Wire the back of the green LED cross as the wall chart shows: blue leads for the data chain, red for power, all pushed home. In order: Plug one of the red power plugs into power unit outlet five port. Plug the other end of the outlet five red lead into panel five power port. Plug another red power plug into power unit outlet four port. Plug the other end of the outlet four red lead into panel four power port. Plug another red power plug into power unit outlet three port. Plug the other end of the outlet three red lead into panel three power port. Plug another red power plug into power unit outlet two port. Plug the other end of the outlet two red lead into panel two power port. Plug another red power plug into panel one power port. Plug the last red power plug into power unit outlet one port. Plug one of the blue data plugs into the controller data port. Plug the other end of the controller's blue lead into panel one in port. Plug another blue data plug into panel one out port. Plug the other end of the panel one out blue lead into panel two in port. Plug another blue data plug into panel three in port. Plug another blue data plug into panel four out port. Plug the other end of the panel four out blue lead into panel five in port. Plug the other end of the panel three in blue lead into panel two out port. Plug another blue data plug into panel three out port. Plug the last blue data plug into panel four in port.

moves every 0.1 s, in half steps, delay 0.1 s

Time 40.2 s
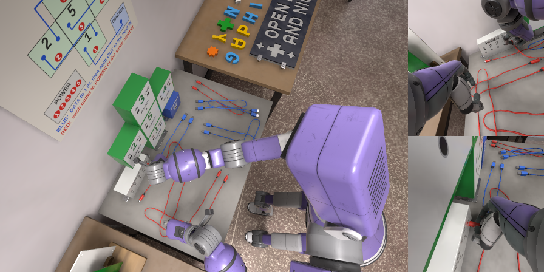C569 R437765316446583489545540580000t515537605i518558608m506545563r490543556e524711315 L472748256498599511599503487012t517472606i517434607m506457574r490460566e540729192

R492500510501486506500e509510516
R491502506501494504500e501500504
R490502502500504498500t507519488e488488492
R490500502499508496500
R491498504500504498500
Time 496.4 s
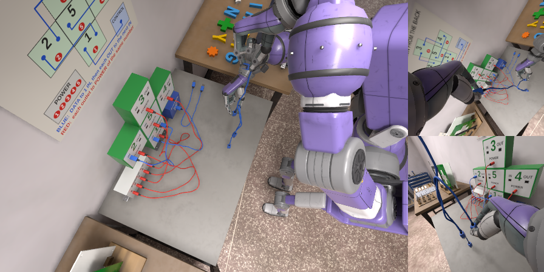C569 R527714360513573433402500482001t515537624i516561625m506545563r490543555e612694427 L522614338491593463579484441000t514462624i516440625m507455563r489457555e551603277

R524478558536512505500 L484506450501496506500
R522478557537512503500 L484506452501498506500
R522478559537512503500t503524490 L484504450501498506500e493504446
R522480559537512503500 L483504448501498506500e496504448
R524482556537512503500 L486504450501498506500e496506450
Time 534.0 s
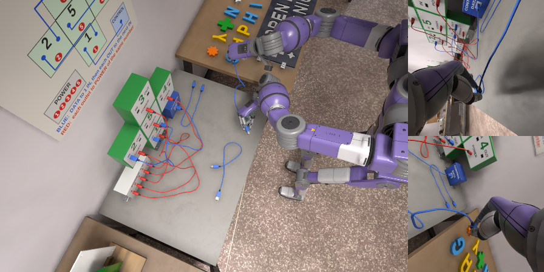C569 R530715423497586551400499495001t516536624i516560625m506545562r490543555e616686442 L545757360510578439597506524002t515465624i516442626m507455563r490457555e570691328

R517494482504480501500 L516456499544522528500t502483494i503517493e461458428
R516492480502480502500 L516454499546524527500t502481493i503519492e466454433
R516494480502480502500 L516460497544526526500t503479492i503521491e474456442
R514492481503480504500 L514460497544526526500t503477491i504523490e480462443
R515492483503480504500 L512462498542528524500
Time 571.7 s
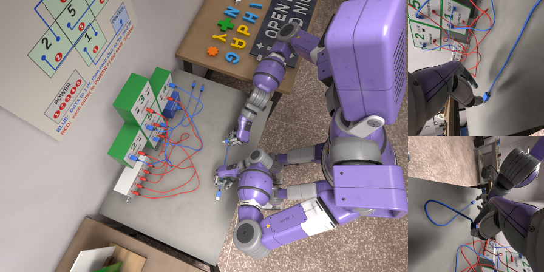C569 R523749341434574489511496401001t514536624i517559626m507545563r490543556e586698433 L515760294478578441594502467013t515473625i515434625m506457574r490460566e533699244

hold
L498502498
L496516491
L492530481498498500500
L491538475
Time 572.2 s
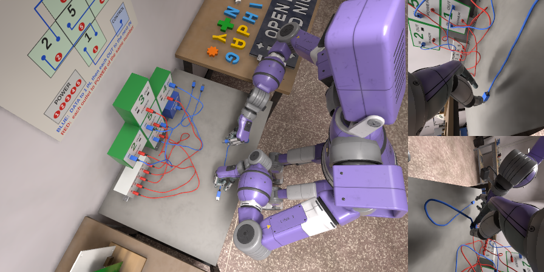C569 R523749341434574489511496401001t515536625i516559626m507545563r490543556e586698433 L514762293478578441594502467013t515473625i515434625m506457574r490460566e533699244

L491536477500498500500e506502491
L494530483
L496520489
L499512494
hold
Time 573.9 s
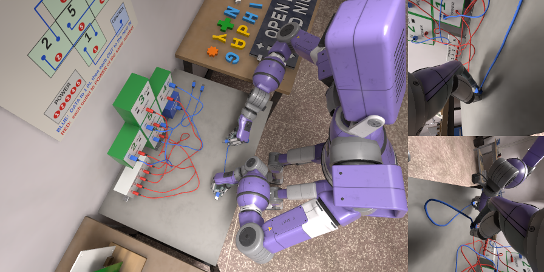C569 R523749341434574489511496401001t515536625i516559626m507545563r490543556e586698433 L512769288478577441595502468003t514466625i515439627m506457574r490460566e535700241

Lt503480492i504523490m500500497r500500497
Lt503479491i505525489m500500497
Lt503479492m500500497r500500497
Lm500500497r500500497
L504502497m500500497
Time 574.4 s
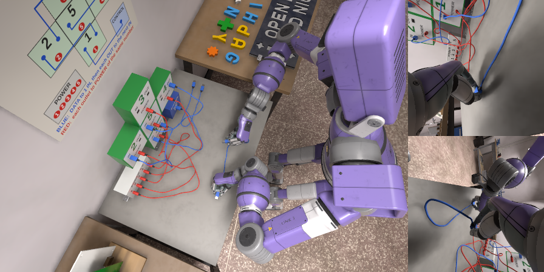C569 R523749341434574489511496401001t515536625i516559626m507545563r490543556e586698433 L512769288478577441595503468001t514464624i515440626m506456570r490459562e535700241

L504490497m500500497r500500497
L502476498
R498500500 L500460500t502482494i504521492m500500497r500499497
L502456500t502488496i503515495m500500497r500499497
L502462500t501490497i502512496
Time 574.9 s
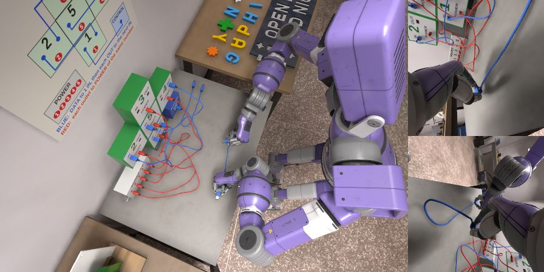C569 R523749341434574489511496401001t515536625i516559626m507545563r490543556e586697433 L512764288479578441595502468002t514465624i516441626m506456566r490459558e535698240

L500474500500498500500t502489497m500500497r500499499
L500488500m500499498
Lr500498499
hold
hold
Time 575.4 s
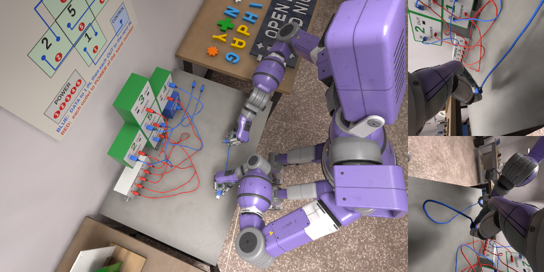C569 R523749341434574489511496401001t515536625i516559626m507545563r490543556e585697433 L512759288479578441595502469003t514466625i516441626m506455563r490456555e534696238

hold
R488480490496498499500 L493486497501508496500e493478487
R473456479491496496500 L487470496502516491500e492458473
R459434469486494493500 L480454494502524487500t502487496i502513496
R452424465484494491500 L478448492501528484500t502488496i502512496
R447416462482494491500t503512496 L476442491501532484500t502487496i502513496
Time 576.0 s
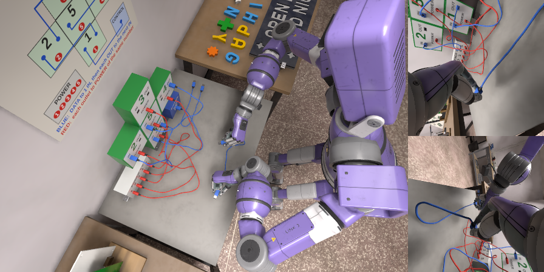C569 R517739336437576482514488402001t515536625i516559626m507545563r490543556e579694432 L509752287477579444590496457003t515466625i516441626m506455563r490456555e533689234

R450416463482494491500 L474440491501532484500t502485495i503515495
R450416463482494491500 L474440491499530484500t502483494i503518494
R447416462480496490500 L474440491498530482500t502481493i503520492
R447418462480498490500 L474442493498530482500t503479492i503522491e518440466
R447416462478498490500e453480471 L474442493497530484500t503477491i503524490e517442472
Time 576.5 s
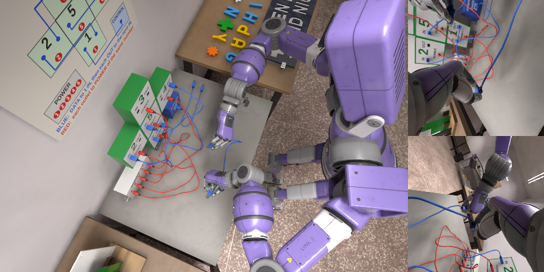C569 R504717325445576466517471406001t516536625i516559626m507545563r490543556e564686427 L503737285475583450573482434002t514465624i516441626m506455563r490456555e538673221

R447414462478500492500 L474440491495530485500
R449418461478500492500 L476442491493528485500t505478492
R452420463478502490500 L476444493493528485500t509479492i497523489
R452426465480502492500 L476448493493526485500
R464444475485502495500 L481460496496520489500t512480492
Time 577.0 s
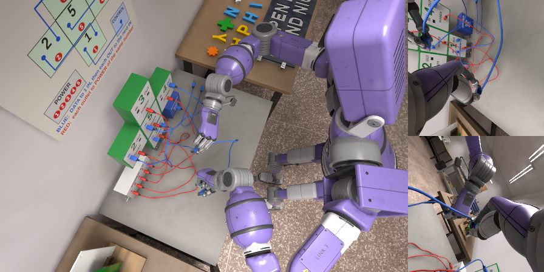C569 R491695314451573452513452413001t516536625i516559626m507545563r490543556e553682418 L496722283473584453550470419000t510463624i518441626m506455563r490456555e541661216

R478462482489502496500t501513496i501488496 L489474498497512495500i504522491
R490482492t501512496i501489496 L496486499498506498500
Lt500484494i503516494
Lt497490497i502511497
Lt496489497
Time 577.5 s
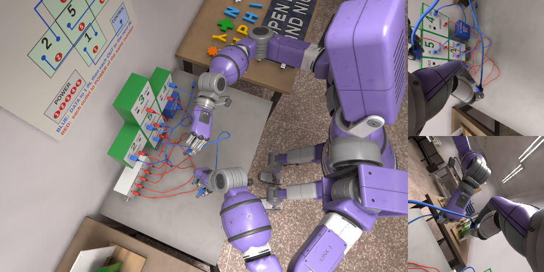C569 R487688311453571448511446417001t516536625i516559626m507545563r490543556e548682413 L494717282472584453542466416002t520465624i516441626m506455563r490456555e542657216

R500500500
L500500500
hold
hold
B499504496
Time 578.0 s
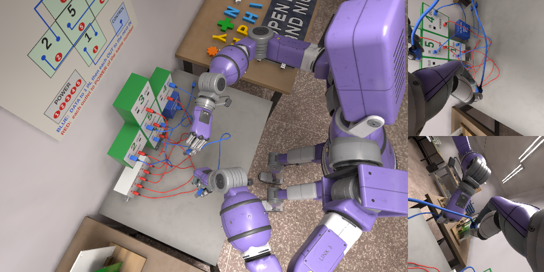C569 R487688311453571448511446417001t516536625i516559626m507545563r490543556e548682413 L494717282472584453542466416003t516465625i516440627m506455563r490456555e541657216

B497511489
R500500498 B495518481
B493524474
B492529469
B490534464
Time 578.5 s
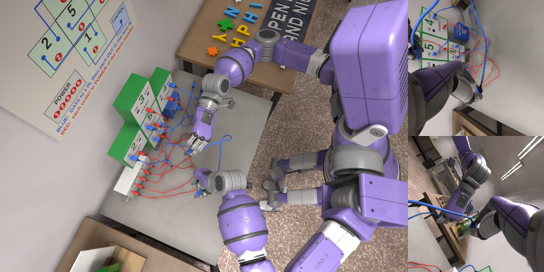C569 R487688311450571451506446416001t516536625i516559626m507545563r490543556e554682410 L493717282470584454537466413003t516465625i516440627m506455563r490456555e538657213

B490534464
B491534464
Rt500512496 B491532466
B492529469
B493524474
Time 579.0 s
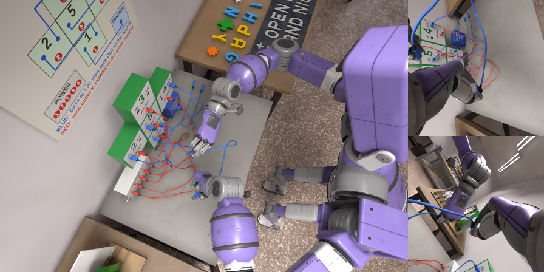C569 R490688309444571458495446416001t515536624i516559626m507545563r490543556e569682399 L491717280464584459525466409003t516465625i516440627m506455563r490456555e527657206

Lt500489497i502513496 B495516482
B497509490
hold
hold
hold
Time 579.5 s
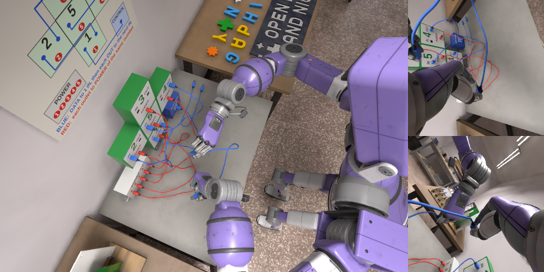C569 R490688309442571460491446416001t515536624i516559626m507545563r490543556e575682394 L491717279462584461521466408003t516465625i516440627m506455563r490456555e522657203

hold
hold
R492496510489500506500 L494486511500514502500
R482492522476502515500 L487470527501530504500
R472488534465506519500t501513496i502487496 L481456538503544504500
R467486539458510523500 L479448545503554504500t500488496i502514495
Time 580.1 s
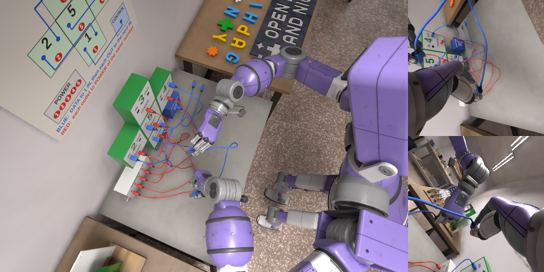C569 R489687311438565455494439421001t515536624i516559626m507545563r490543556e576687393 L490714282457583465512467406003t516465625i516440627m506455563r490456555e521656204

R464486542454514524500t502515495i503485495 L473444548505558505500t500486495i502517494
R464486542451518522500t502517494i503483494 L473444548505558505500t500484494i502518493
R462486542451522518500t502519493i503481493 L473444546505558505500t502481493i503520492
R461486540450526516500t503521492i503479492 L473444546505558503500t503479492i504522491e486482531
R463484538449530512500t504523491i504477491 L471444547505558503500t503477491i504523490
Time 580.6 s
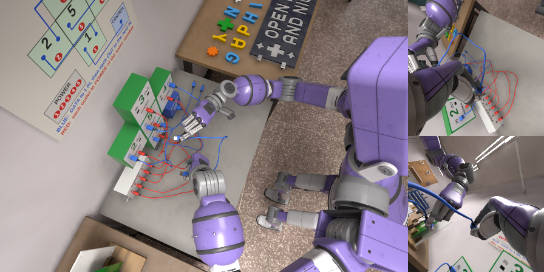C569 R479681321422530445500412452000t514536624i516559626m507545563r490543556e581712379 L483700295443582494466470411002t514465625i516441626m506455563r490456555e519653208

R464484534449532510500e501556402 L469444547507558503500
R462484532452532506500e494542399 L470450545507556503500
R458490533458530502500e485528397 L473454540505550503500i500523490
R451498530470524502500e473508416 L481468528502536502500t507478492
R446506527482514502500e463486448 L489480518502520502500
